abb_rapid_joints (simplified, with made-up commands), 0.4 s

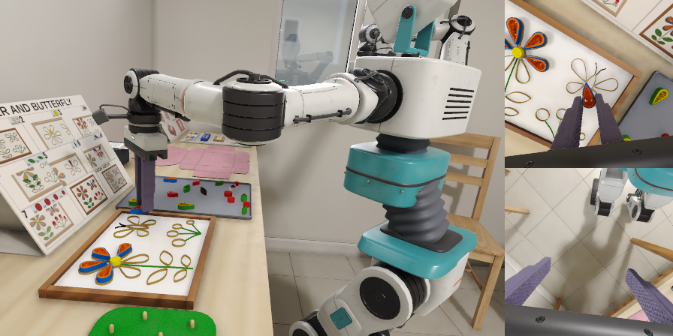R joints -16 138 44 123 -41 80 -125, 312 -203 273, 0 0 -100, 0 100 0, 128. L joints 122 99 -120 96 -95 92 85, 329 580 70, 1 0 -100, 100 -5 1, 22. Torso joints 320. Base. Camera -318 856 370, 71 -65 -28, -65 -75 9
T_ROB_R: MoveAbsJ [-15.9,137.8,44.5,123.4,-41.4,79.7,-125.3], v10, fine, tool0;
T_ROB_R: g_MoveTo 128.0;
T_ROB_L: MoveAbsJ [121.9,99.4,-119.9,96.1,-94.5,91.6,85.1], v10, fine, tool0;
T_ROB_L: g_MoveTo 22.1;
Set_torso [320.1];
Set_base [0.0,0.0,0.0];

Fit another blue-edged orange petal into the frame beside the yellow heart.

T_ROB_R: MoveAbsJ [-15.8,137.9,44.5,123.4,-41.4,79.7,-125.3], v10, fine, tool0;
T_ROB_L: MoveAbsJ [117.9,115.3,-110.3,98.7,-100.6,97.1,65.7], v300, fine, tool0;
T_ROB_L: g_MoveTo 17.1;
